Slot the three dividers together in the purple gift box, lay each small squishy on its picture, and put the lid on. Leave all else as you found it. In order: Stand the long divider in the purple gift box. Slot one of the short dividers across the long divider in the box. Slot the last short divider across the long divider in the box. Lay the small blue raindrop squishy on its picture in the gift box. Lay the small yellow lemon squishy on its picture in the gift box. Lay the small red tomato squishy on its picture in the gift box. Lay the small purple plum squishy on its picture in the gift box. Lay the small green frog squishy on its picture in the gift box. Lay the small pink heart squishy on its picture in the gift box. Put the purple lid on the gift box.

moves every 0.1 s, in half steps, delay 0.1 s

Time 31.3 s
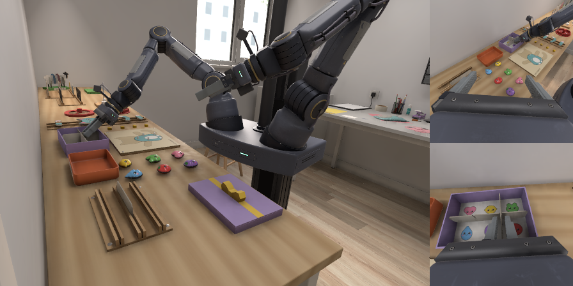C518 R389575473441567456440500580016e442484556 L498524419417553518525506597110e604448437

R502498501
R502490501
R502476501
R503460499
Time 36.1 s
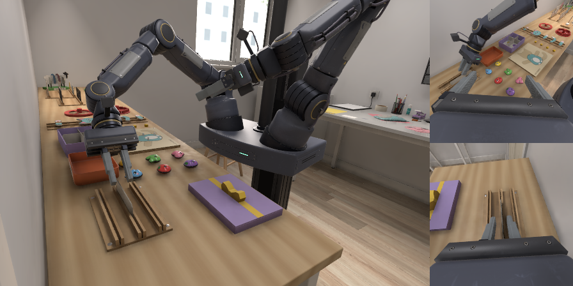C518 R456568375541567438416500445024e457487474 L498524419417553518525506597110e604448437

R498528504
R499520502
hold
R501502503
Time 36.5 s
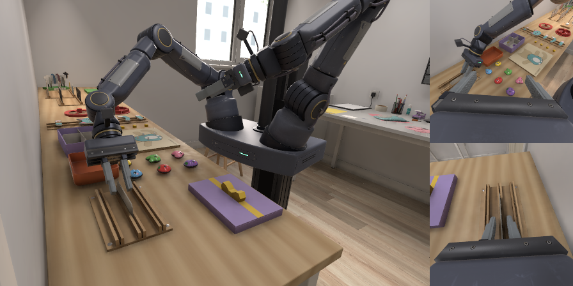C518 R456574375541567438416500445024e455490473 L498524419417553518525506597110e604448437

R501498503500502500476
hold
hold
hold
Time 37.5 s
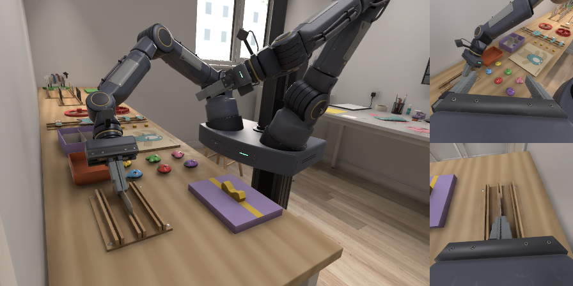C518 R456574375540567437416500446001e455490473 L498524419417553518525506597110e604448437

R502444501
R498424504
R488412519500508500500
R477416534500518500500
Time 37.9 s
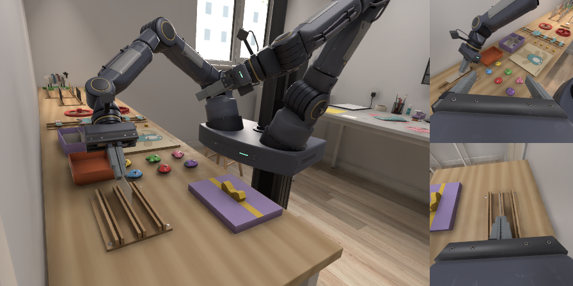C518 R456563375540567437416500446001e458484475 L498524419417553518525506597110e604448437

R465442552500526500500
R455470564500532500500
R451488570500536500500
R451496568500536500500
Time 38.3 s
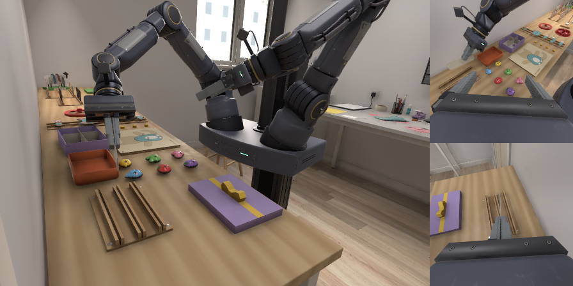C518 R449550386528567431407500463001e460470488 L498524419417553518525506597110e604448437

R450498572500536500500
R452500571500536500500
R452500571500536500500
R452498571502536501500
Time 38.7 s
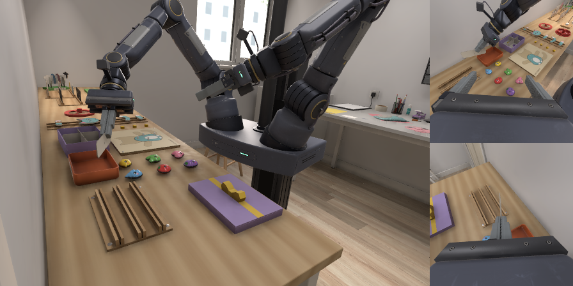C518 R438550401508567426401500490001e460463501 L498524419417553518525506597110e604448437

R452498571502536501500
R452500571500536500500
R452500571500536500500
R452500573500536500500
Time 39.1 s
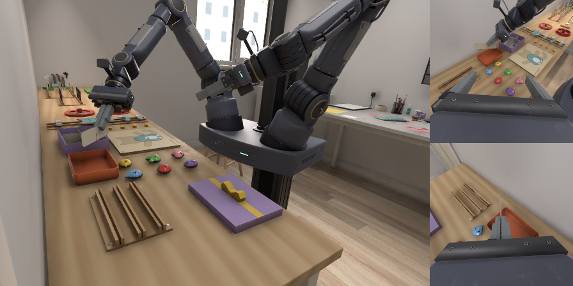C518 R427550417487567427402500518001e461459512 L498524419417553518525506597110e604448437

R453498574500536500500
R451498575500536500500
R453498574500534500500
R453500575502536501500
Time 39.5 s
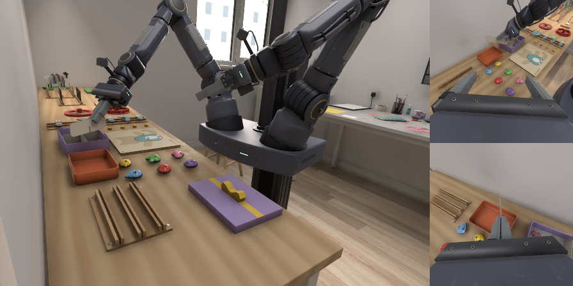C518 R416550433468567433410501544001e460458525 L498524419417553518525506597110e604448437

R453500574500536500500
R456500573500536500500
R454506576500536500500
R456518573499534502500
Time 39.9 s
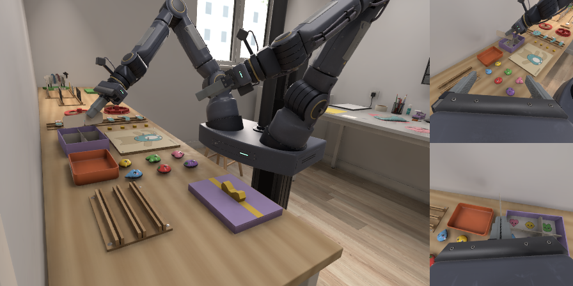C518 R405550449451567445426500567001e460458534 L498524419417553518525506597110e604448437

R470538550501524503500
R484554528500514500500
R493548512
R499532506
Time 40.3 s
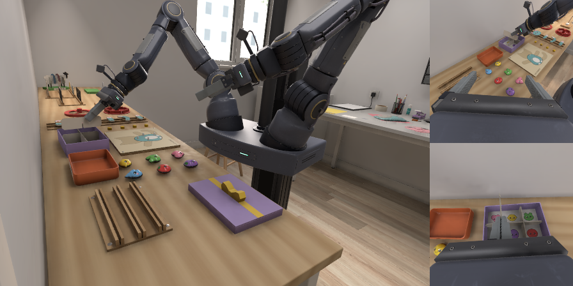C518 R398558460441567455440500580001e455463538 L498524419417553518525506597110e604448437

R504514502
R503504499
hold
hold
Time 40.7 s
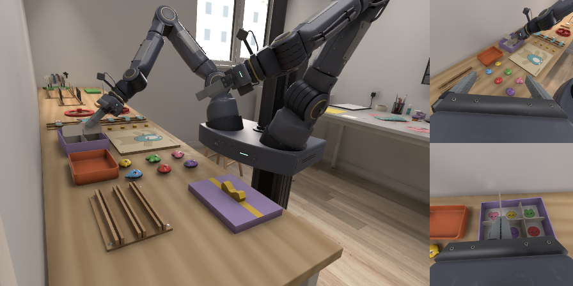C518 R398563461441567455440500580001e451467538 L498524419417553518525506597110e604448437

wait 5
R504500502
R505504504
R503508503
R504510502
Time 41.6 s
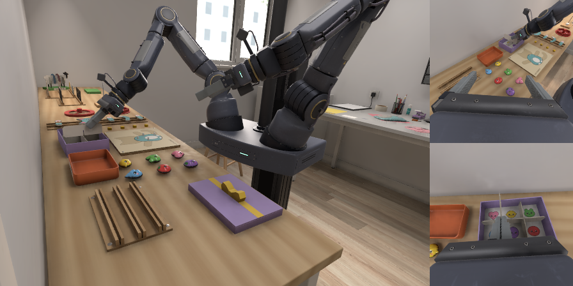C518 R398563461441567455440500580001e451467539 L498524419417553518525506597110e604448437

R502510501
R502510501
R502510501
R502510501
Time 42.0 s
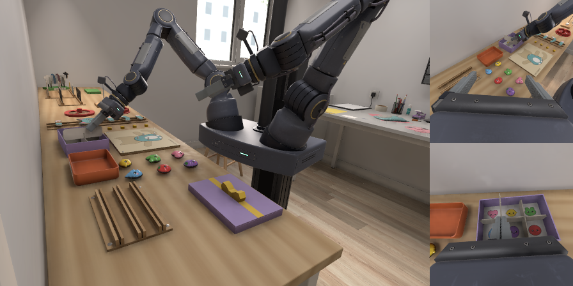C518 R398566461441567455440500580001e449469539 L498524419417553518525506597110e604448437

R502508501
R502508501
R502510501
R502510501
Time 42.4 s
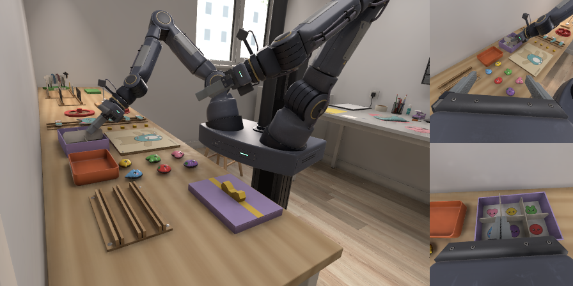C518 R398568461441567455440500580001e447471539 L498524419417553518525506597110e604448437

R502510501
R501510503
R501508503
R502508501
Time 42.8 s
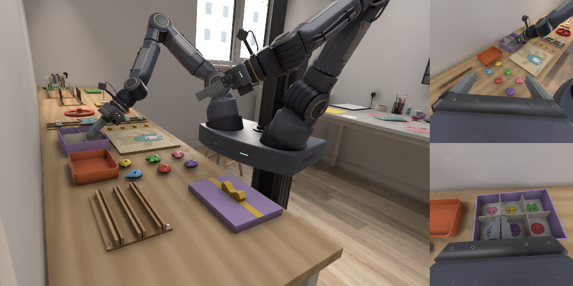C518 R398571462441567455440500580001e445473539 L498524419417553518525506597110e604448437

R502510501
R502510501
R502510501
R502510501
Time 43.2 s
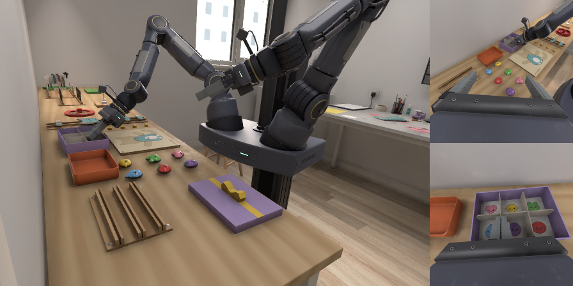C518 R398573462441567455440500580001e443476539 L498524419417553518525506597110e604448437

R502506501
hold
R502498501
hold
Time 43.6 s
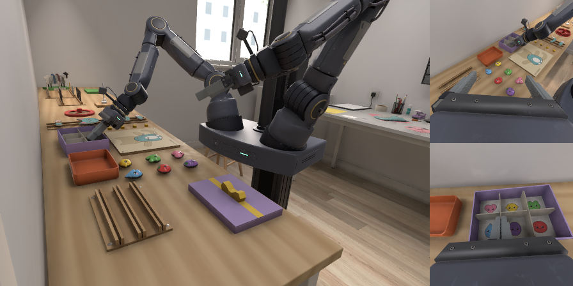C518 R398574462441567455440500580001e442477539 L498524419417553518525506597110e604448437

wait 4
R502498501500500500515
hold
hold
hold
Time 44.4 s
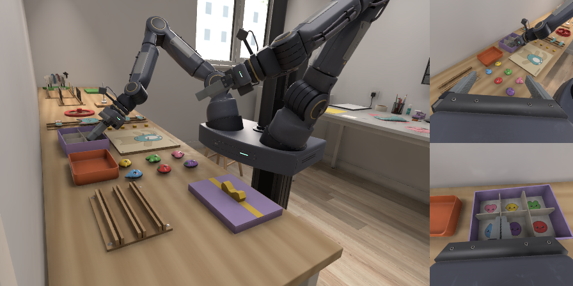C518 R398574462441567455440500580005e442477539 L498524419417553518525506597110e604448437

hold
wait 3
R502496501
R502494501
R502488501
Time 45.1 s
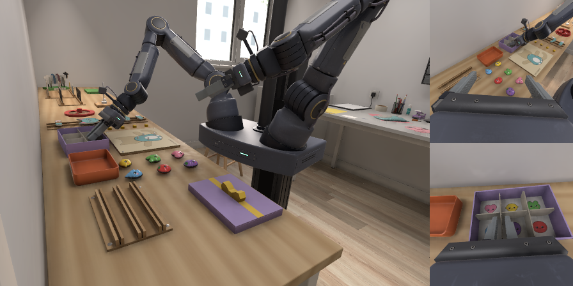C518 R398574462441567455440500580016e442477539 L498524419417553518525506597110e604448437

R502476501
R503456497
R508434492503500497500
R520434484507500494534
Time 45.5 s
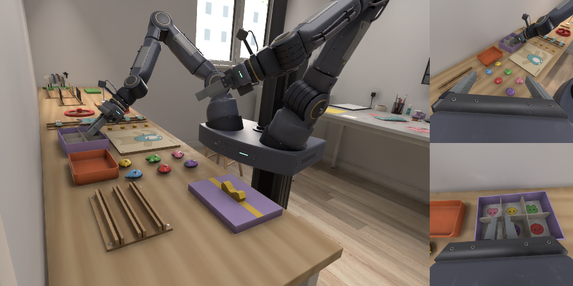C518 R398567461441567456440500580016e446472539 L498524419417553518525506597110e604448437

R536450467509500489500
R545464456512500483500
R555476443515502480500e519482460
R566492437516502477500e492506464
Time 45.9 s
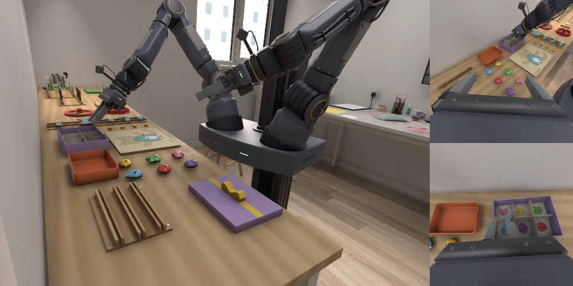C518 R406557453447576461440500580023e458460530 L498524419417553518525506597110e604448437

R577504431520500474500e478518456
R582502426521498472500
R582500426521498472500
R579500427521500472500
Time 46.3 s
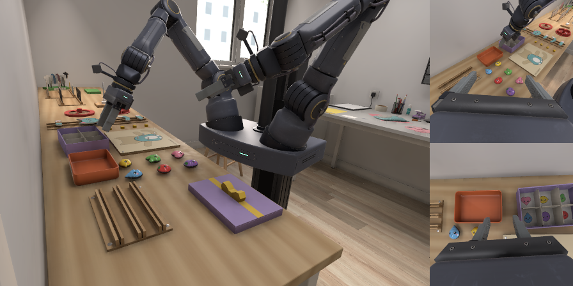C518 R422557437464589473440500580050e455462521 L498524419417553518525506597110e604448437

R579500427521500472500
R582498426521500472500
R578498429521500472500e485550413
R578502429521500472500e492558407
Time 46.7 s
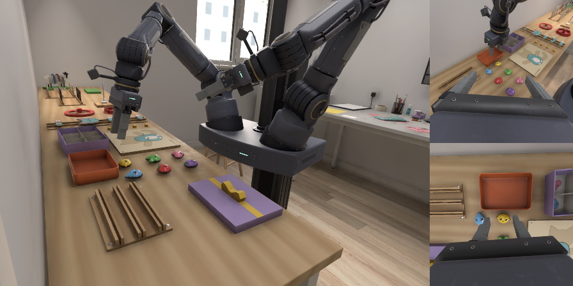C518 R440557421484598489440499580050e451470503 L498524419417553518525506597110e604448437

R564520441516500477500
R546540459511500485500
R524546480505500493500
R509536495501500498500
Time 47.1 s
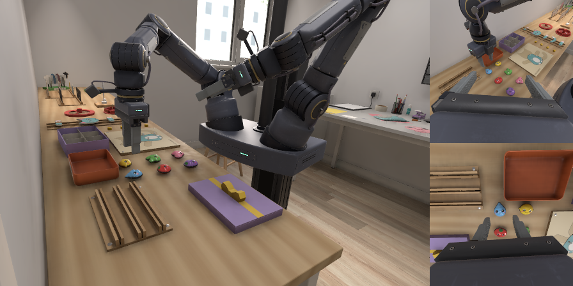C518 R452563409500600500439500580050e450482486 L498524419417553518525506597110e604448437

R500520500
R499508502
hold
hold
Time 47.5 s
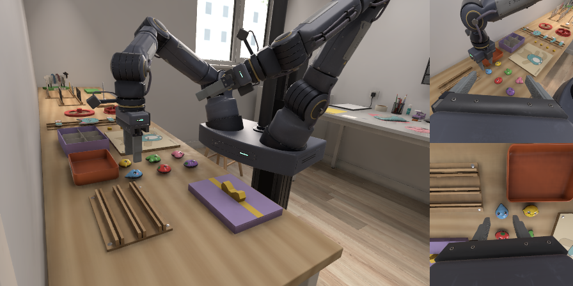C518 R453567409500600500439500580050e450485483 L498524419417553518525506597110e604448437

hold
hold
hold
R498500504
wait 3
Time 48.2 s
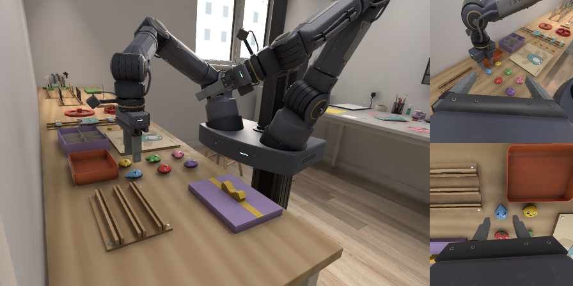C518 R452567409500600500439500580050e450485484 L498524419417553518525506597110e604448437

R501510503
R499526502
R499544502
R499550502
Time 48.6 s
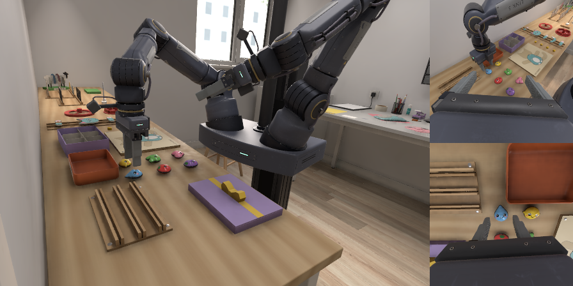C518 R452571409500600500439500580050e449486483 L498524419417553518525506597110e604448437

R501542503
R501528503500500500475
R502514501
R500506500
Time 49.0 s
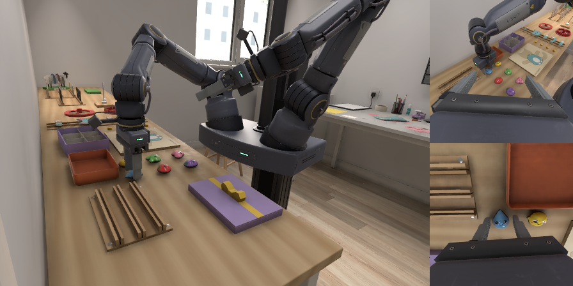C518 R452580409500600500439500580050e448490481 L498524419417553518525506597110e604448437

hold
hold
hold
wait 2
R501484503
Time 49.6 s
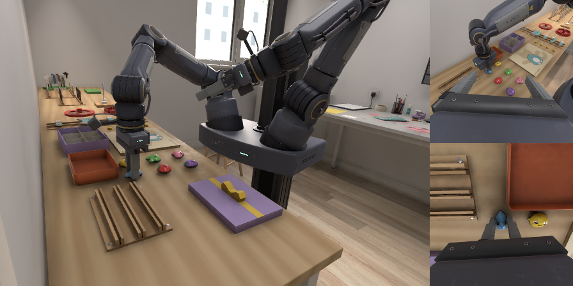C518 R452580409500600500439500580025e448491481 L498524419417553518525506597110e604448437

R501468503
R502444501
R498428504
R489416515
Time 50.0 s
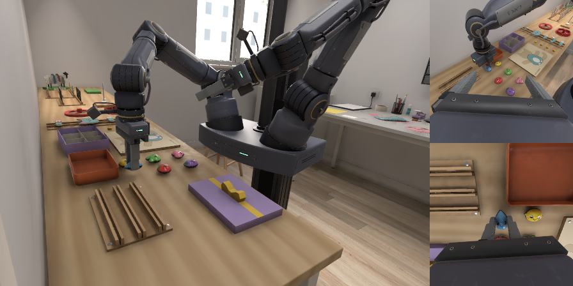C518 R452571409500600500439500580025e449487482 L498524419417553518525506597110e604448437

R476416531
R454442552
R438472569
R431492575
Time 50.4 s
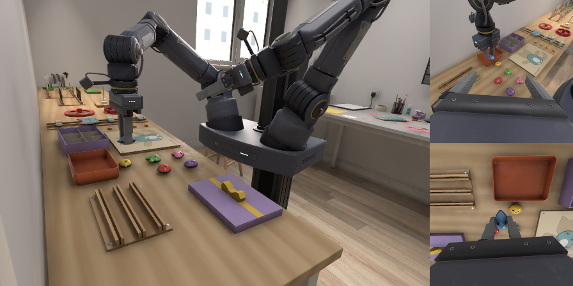C518 R444557417500600500440500580025e448479491 L498524419417553518525506597110e604448437

R428496578
R430498577
R430500579500502500500
R431500575
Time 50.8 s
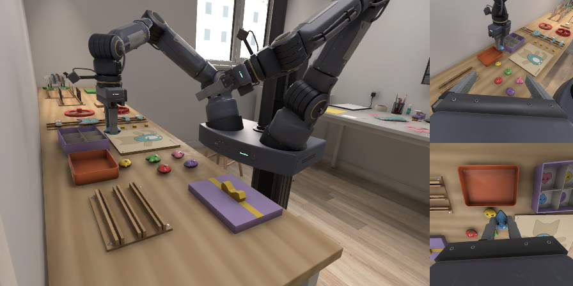C518 R429556434500600500440500580025e444476506 L498524419417553518525506597110e604448437

R430498577
R433500576
R434506574
R450522557
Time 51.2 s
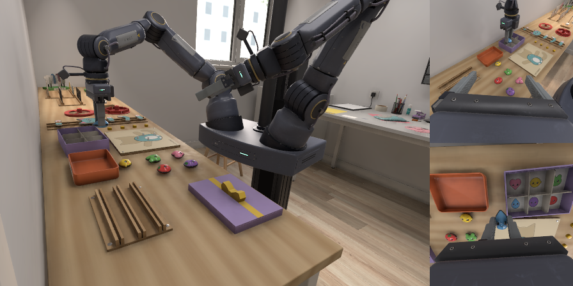C518 R413557451500600500440500580025e442475519 L498524419417553518525506597110e604448437

R463536541
R482536521
R497526507
R502514501
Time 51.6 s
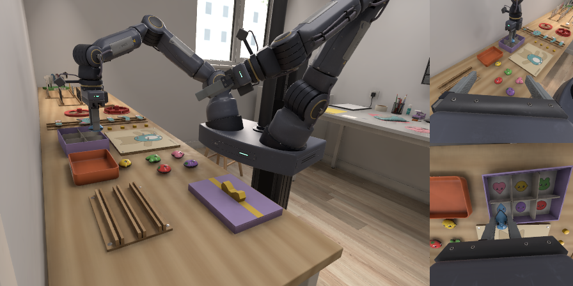C518 R406564458500600500440500580025e440478524 L498524419417553518525506597110e604448437

R503504499
hold
hold
hold
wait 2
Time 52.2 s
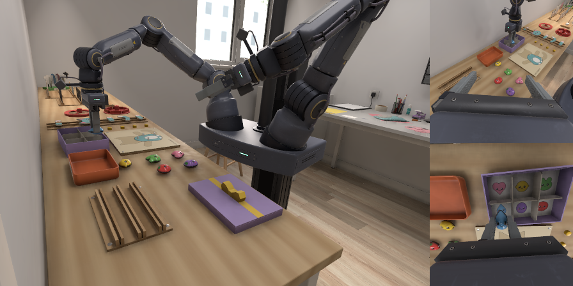C518 R406565458500600500440500580025e440479523 L498524419417553518525506597110e604448437

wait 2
R503510499
R503526499
R503540499
R500546500
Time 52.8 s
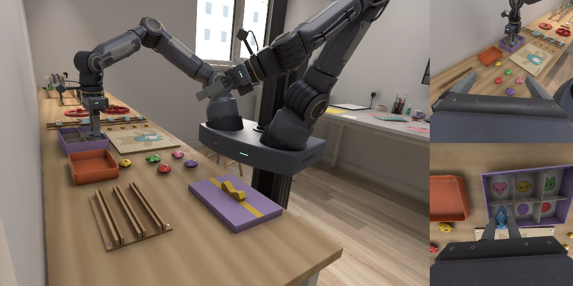C518 R406569457500600500440500580025e439480523 L498524419417553518525506597110e604448437

R500540500
R502528501500500500512
R502514501
R501506503
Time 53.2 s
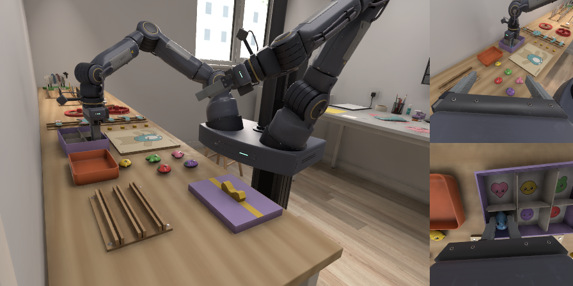C518 R406577457500600500440500580026e436484521 L498524419417553518525506597110e604448437

hold
R502498501
hold
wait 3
R502486501
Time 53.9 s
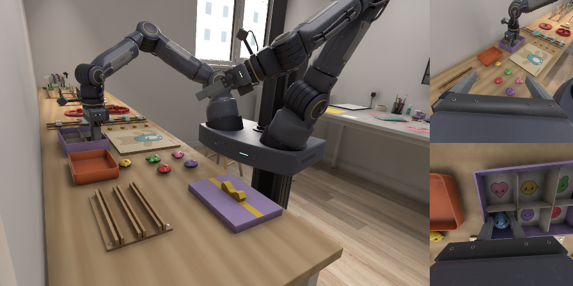C518 R406578457500600500440500580037e436484521 L498524419417553518525506597110e604448437

R502468501
R502446501
R506428496500502500523
R526428481500504500500
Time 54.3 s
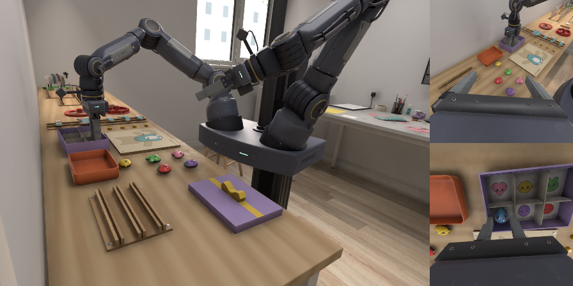C518 R406569457500600500440500580037e438481522 L498524419417553518525506597110e604448437

R544434462500508500500
R564460447500514500500
R572486437500516500500
R579496432500516500500
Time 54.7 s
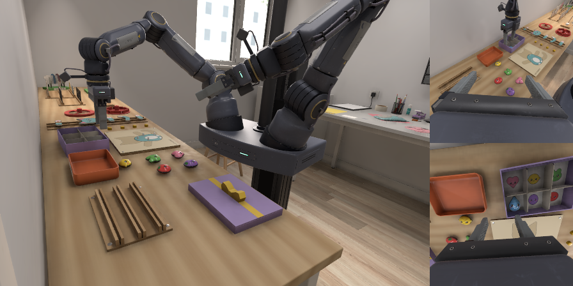C518 R417558448500600500447500585060e443475519 L498524419417553518525506597110e604448437

R578500433500516500500
R578502433500516500500
R575506436500514500500
R561522450498512499500
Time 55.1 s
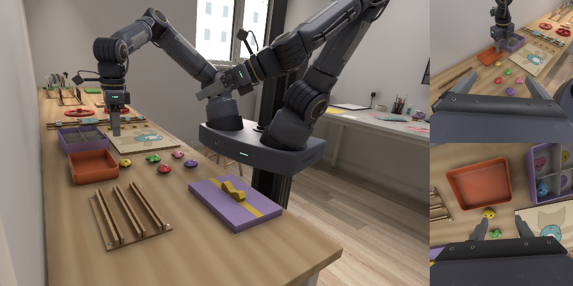C518 R434558433500600500457500590060e445474508 L498524419417553518525506597110e604448437

R540538467498508499500
R519538486500504500500
R506526496
R502514501
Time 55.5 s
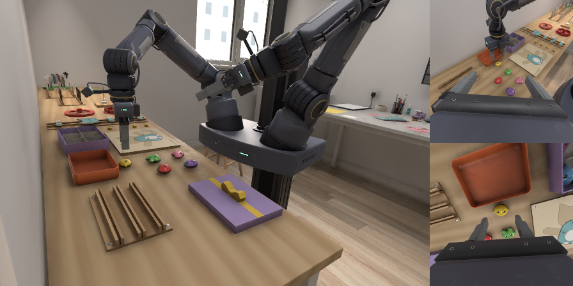C518 R441566427500600500462500593060e446477499 L498524419417553518525506597110e604448437

hold
R499500502
hold
hold
